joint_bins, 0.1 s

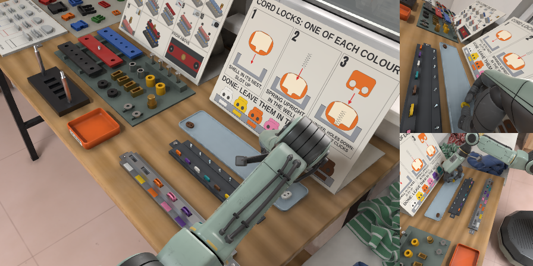R joints 16 33 73 25 -80 -44, 744 -91 8, 0 0 -100, 88 48 -1, 1, tips 22 40 129, 25 68 130, 8 52 83, -13 50 73. Torso joints 585. Base. Camera 162 -255 713, 62 36 -70, 49 -87 -1

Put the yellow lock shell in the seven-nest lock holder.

128 129 126 129 128 125 0 128 128 128 128 128 128 128 128 128 128 128 128 128 128 128 128
